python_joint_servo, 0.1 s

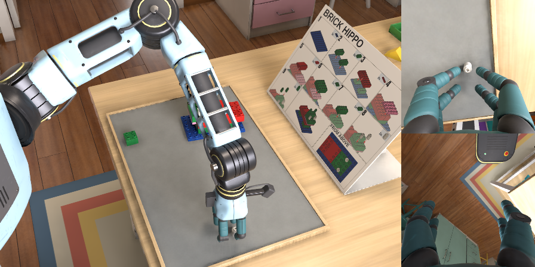R joints -14 132 28 98 132 -92 -66, 413 -323 347, 0 0 -100, 0 100 0, 112, tips 19 -66 131, 19 66 131, -19 66 131, -19 -66 131. L joints -60 132 34 105 -75 56 -20, 443 281 42, -1 0 -100, 47 -88 0, 26, tips 19 21 131, 19 -21 131, -19 -21 131, -19 21 131. Torso joints 580. Base. Camera 584 -304 913, -23 68 -70, 94 33 0
right.servo_j([-0.240, 2.310, 0.489, 1.707, 2.304, -1.613, -1.144])
right.gripper.move(0.112)
right.move_thumb(0.019, -0.066, 0.131)
right.move_index(0.019, 0.066, 0.131)
right.move_middle(-0.019, 0.066, 0.131)
right.move_ring(-0.019, -0.066, 0.131)
left.servo_j([-1.040, 2.296, 0.590, 1.832, -1.318, 0.970, -0.351])
left.gripper.move(0.026)
left.move_thumb(0.019, 0.021, 0.131)
left.move_index(0.019, -0.021, 0.131)
left.move_middle(-0.019, -0.021, 0.131)
left.move_ring(-0.019, 0.021, 0.131)
torso.move(0.580)
base.move(0.000, 0.000, 0.000)

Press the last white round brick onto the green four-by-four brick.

left.servo_j([-1.072, 2.308, 0.582, 1.822, -1.334, 0.936, -0.341])
left.move_thumb(0.019, 0.022, 0.131)
